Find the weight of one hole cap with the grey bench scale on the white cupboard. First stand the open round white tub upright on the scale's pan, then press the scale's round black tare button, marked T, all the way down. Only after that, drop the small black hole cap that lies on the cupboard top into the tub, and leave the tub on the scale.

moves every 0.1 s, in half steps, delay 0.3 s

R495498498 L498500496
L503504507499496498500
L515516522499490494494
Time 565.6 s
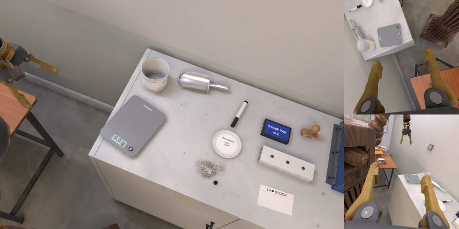C563 R511675237433506574574498567100e496623159 L423676350541591493452515413100e424608286

L533530544499482489500
L548544561497474486496
L561554575497468484500e543542566
L566560581498464481496e545548569
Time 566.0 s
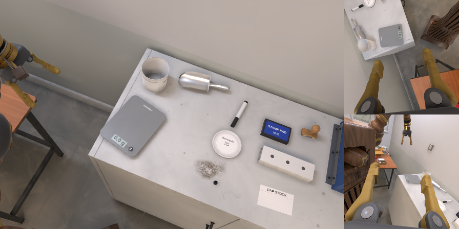C563 R511674237433506574574498567100e496623159 L426679353544589494457516411094e425609288

L569562587499462480500e545552569
L569564587498460479496e539554568
L569564587498460479500e539558566
L569562587498460479496e538562564
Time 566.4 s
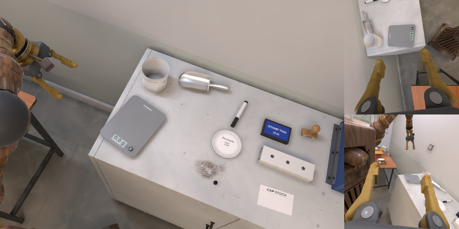C563 R511674237433506574574498567100e496623159 L436687365552585500474516405086e428612296

L571562588498462479500e536564560
L571562586497462479495e535568559
L569562587497460479500e534572557
L569562587498460479496e535576554
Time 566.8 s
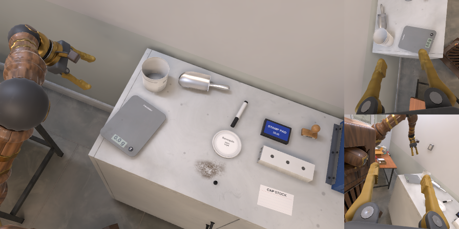C563 R511674237433506574574498567100e496623159 L450700382561578513501516401078e433622309

L569562587499460480500e534580552
L569562587499460480496e534586552
L569562587498460479500e533592550
L568564585498460479497e533598549
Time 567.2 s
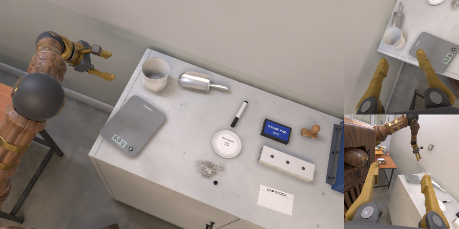C563 R511674237433506574574498567100e496623159 L462710395565572524522512403069e435629316

L564562582498462479500e528602544
R496500497 L560558578498464481500e526606541
L549548565499470485500
L539534548498476487500
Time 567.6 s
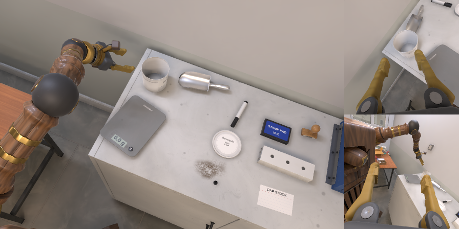C563 R511674237433506574574498567100e496623159 L474721410566565537544506411062e439640324

L523520529500484491500
L511508513502492495497
hold
hold
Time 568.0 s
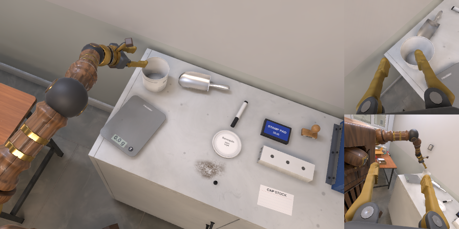C563 R511675237433506574574498567100e496623159 L484730421564560548560500420062e441654330

L496500495500500500500
hold
hold
L496498495
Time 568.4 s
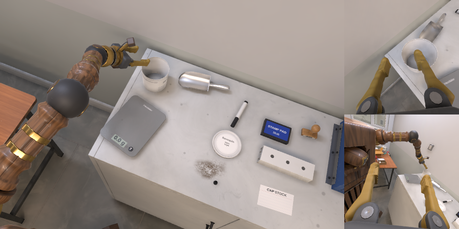C563 R511675237433506574574498567100e496623159 L485730422564559549561500421059e441655330

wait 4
L495498494
L493496495
hold
hold
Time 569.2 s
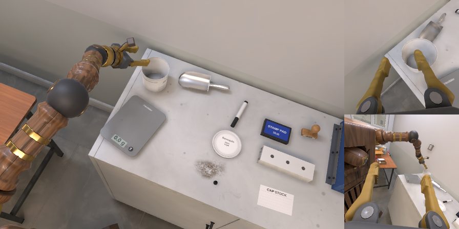C563 R511675237433506574574498567100e496623159 L485730422564559549561500421059e441655330

hold
L498502496
L505510502
L512524510500500500496
L519538517
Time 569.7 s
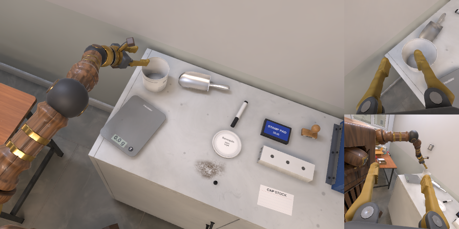C563 R511675237433506574574498567100e496623159 L484730422564559549561500421059e441654330

L521546521500500500493
L519550517500500500500
L512550512e503596516
L509544505
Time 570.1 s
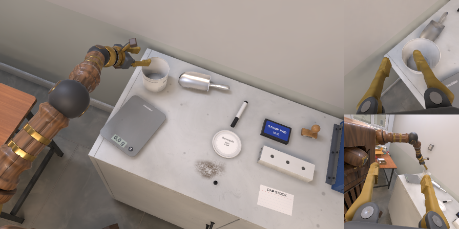C563 R511675237433506574574498567100e496623159 L488734425564559549561500421052e441661333

L504536500
L501522497
hold
hold
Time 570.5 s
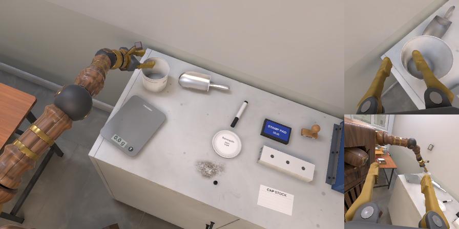C563 R511675237433506574574498567100e496623159 L491742428564559549561500421051e441669335

L492498493500500500460
L492498493500500500460
L492498493500500500460
L494496492500500500461
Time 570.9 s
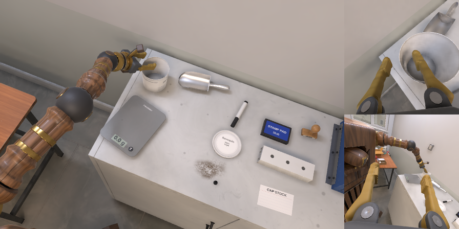C563 R511675237433506574574498567100e496623159 L492745428564559549561500421051e441673336

hold
hold
L494498492
hold
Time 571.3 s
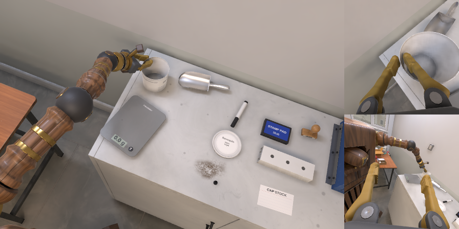C563 R511675237433506574574498567100e496623159 L491745428564559549561500421003e441672336

hold
L492478488
L491458482
L488438466500502500500
L481432447500504500500e520446473
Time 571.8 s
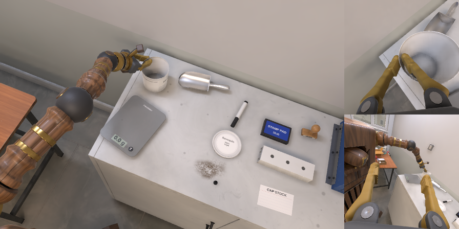C563 R511675237433506574574498567100e496623159 L492745428564559549561500421002e441672336

L476444423500506500500e527440460
L469462404500508500500e528442453
L466482388500510500500e529450450
L462492381498510501500e529460450
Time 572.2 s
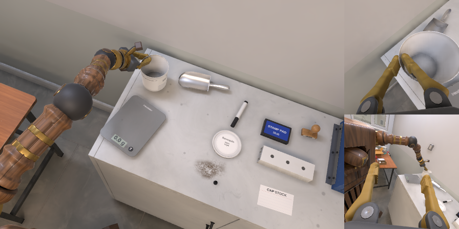C563 R511675237433506574574498567100e496623159 L490737424565559549560500420002e442662333

L463500378498510501500e529468450
L461502379498510501500e528476453
L465508386498510501500e526486458
L466514399498510501500e525498465
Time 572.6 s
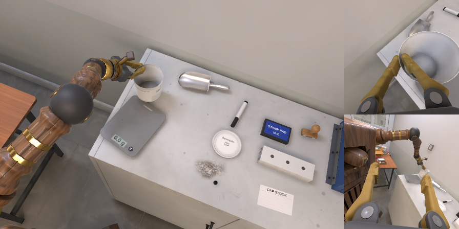C563 R511675237433506574574498567100e496623159 L484732405567558546556500417002e447647321

L475520421e523510478
L480520445
L489514468
L492506484
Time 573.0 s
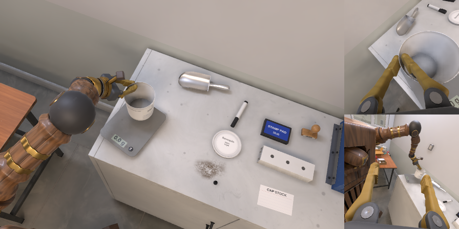C563 R511675237433506574574498567100e496623159 L478733386569559542552500415002e449642314

hold
hold
hold
hold
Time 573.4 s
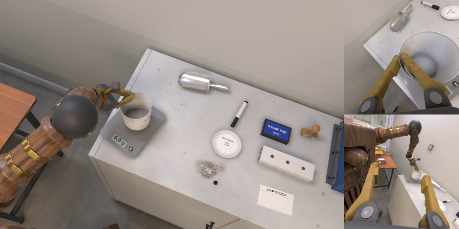C563 R511675237433506574574498567100e496623159 L477735381569559541551500414002e450643313

hold
L497508499
L496518500
L496524500
L496524500
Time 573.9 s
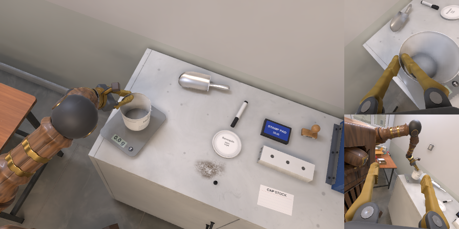C563 R511675237433506574574498567100e496623159 L476735381569559541551500414002e450643313

L496518500
L496510497502502499536
L496504497
hold
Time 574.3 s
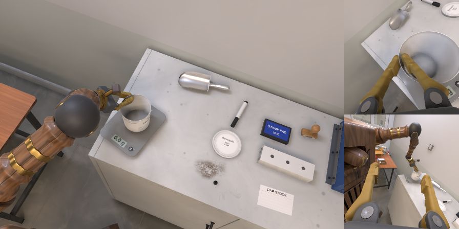C563 R511675237433506574574498567100e496623159 L476739381569559541551500414002e451645315

hold
hold
hold
L491478495
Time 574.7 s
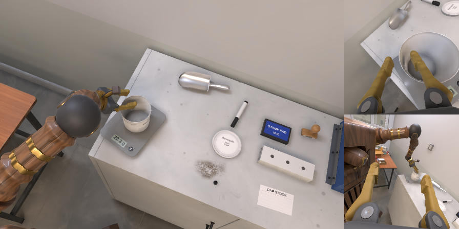C563 R511675237433506574574498567100e496623159 L476740381570559541551500414042e451647315

L485454492500500500492
L468434480e494460474
L450434466500500500482e491456471
L438464441497502499500e496472478
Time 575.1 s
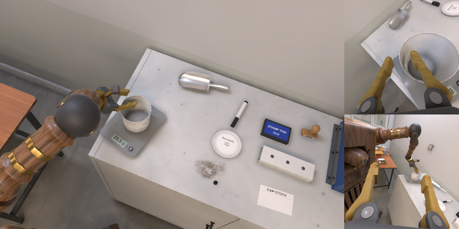C563 R511675237433506574574498567100e496623159 L476739381570558541551500414041e451646315

L437500417493506499489e502494490
L459536398489508496500e516518497
L485556387487512495496e528536498
L505568382485514496500e536548496
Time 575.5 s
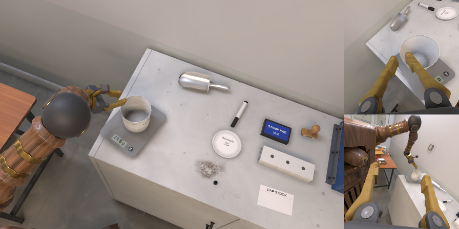C563 R511675237433506574574498567100e496623159 L468730374570559541550500414015e448637311

L513570380485516496500e538554495
L514570382485514496500e538556495
L511564390485514496492e537558493
L508552412488512497500
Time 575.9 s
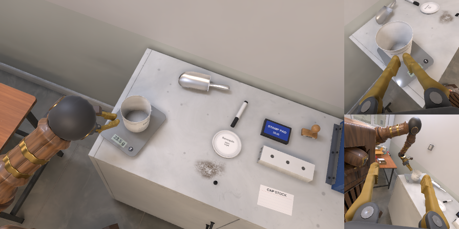C563 R511675237433506574574498567100e496623159 L466741353574560530544491410008e451642311

L506538435490508498500
L502522463495506498500
hold
hold
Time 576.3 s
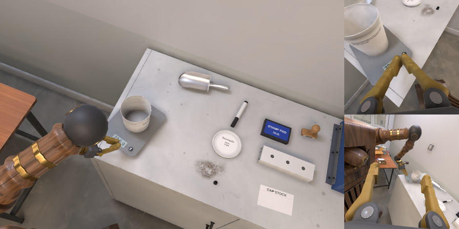C563 R511675237433506574574498567100e496623159 L468750338576561521538485409000e455649311

L496500497
hold
hold
hold
hold
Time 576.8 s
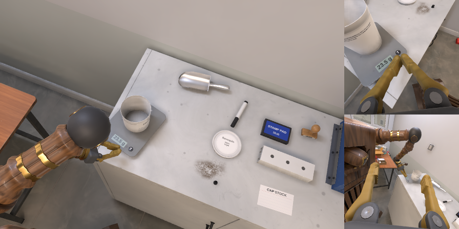C563 R511675237433506574574498567100e496623159 L468752335577561519536483408000e456652311

L496500500
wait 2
L515506508
L535514517
L552522524
L557526526e518518482
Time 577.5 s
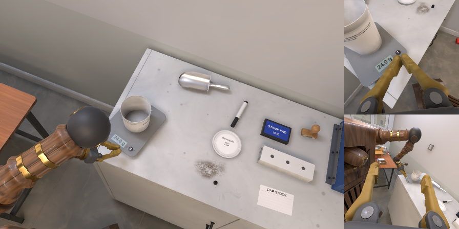C563 R511675237433506574574498567100e496623159 L468752335577561519536483408000e456652311

L543530519
L523532511
L506532504
L498526501
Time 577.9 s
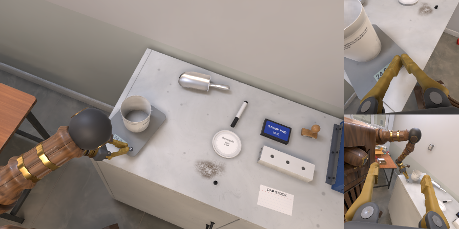C563 R511675237433506574574498567100e496623159 L478756339577561519536483408000e458654310

hold
hold
L495506498
hold
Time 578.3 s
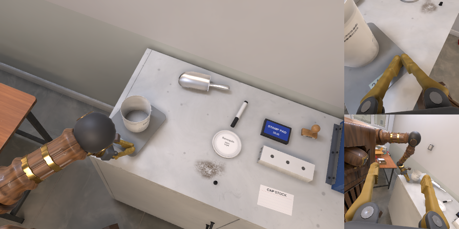C563 R511675237433506574574498567100e496623159 L480760340577561519536483408000e459657311

hold
L492486497
L493466495500500500510
L515448486502508499507e503458465
L546448476504516498510
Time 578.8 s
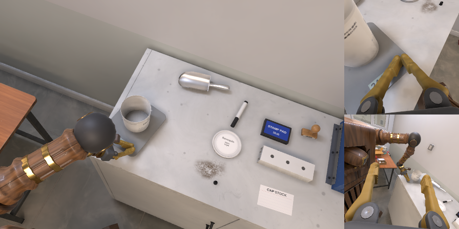C563 R511675237433506574574498567100e496623159 L480761340577560519536483408000e459658311

L581466465506526499500
L605484460508530498510
L617498457508534498500e527514451
L619502456507534497506e528524457
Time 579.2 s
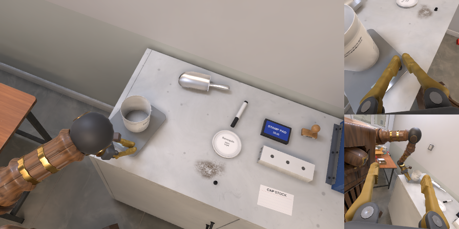C563 R511675237433506574574498567100e496623159 L482754338578560517533484407008e458651307

L620504453507534497500e527534465
L620504455510534497507e525538470
L620504455510534497500e523542478
L619504456510534497506e522550485
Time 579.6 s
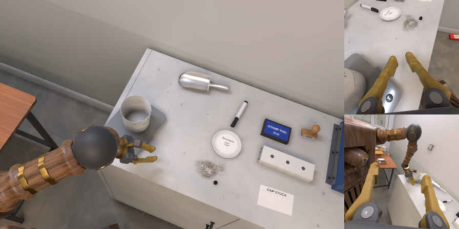C563 R511675237433506574574498567100e496623159 L502753331581559504514488402024e462650298

L618504454508534498500e517554503
L616502455508534498506e511556519
L611502457507532497500
L602500462507528497500
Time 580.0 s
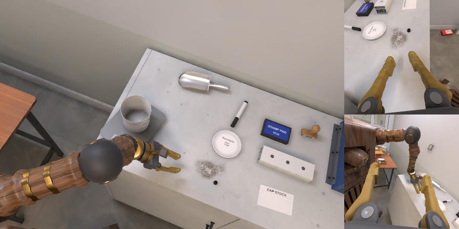C563 R511675237433506574574498567100e496623159 L526754322581558489491494401037e466655292

L580500468505522497500
L555500476505518497500
L526500485
L508498494502504499503
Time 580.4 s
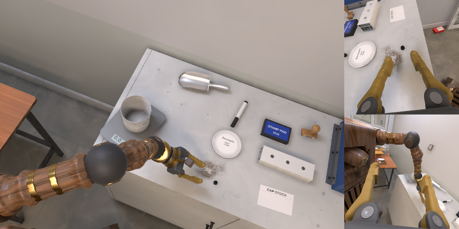C563 R511675237433506574574498567100e496623159 L546755315578557476472498404043e467662293

hold
hold
hold
hold
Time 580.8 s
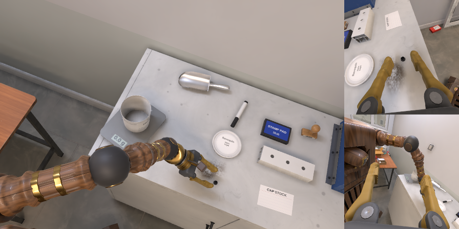C563 R511675237433506574574498567100e496623159 L552755312577557473467500406046e468664293

hold
hold
hold
hold
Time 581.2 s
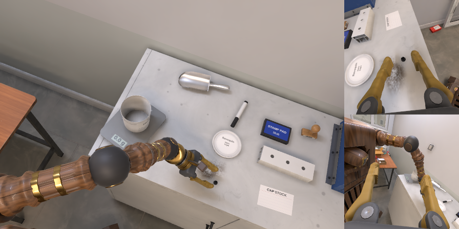C563 R511675237433506574574498567100e496623159 L552755312577557473467500406046e468664293

hold
L510512493500500500496
L524526490500500500494
L528536489
L522536491
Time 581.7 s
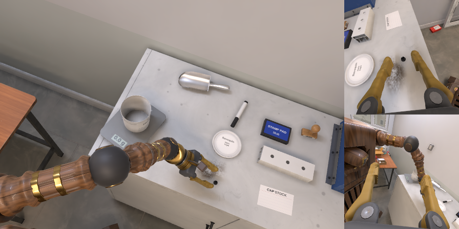C563 R511675237433506574574498567100e496623159 L552755312577557473467500406046e468664293

L512532492
L501528493
L496518495
hold
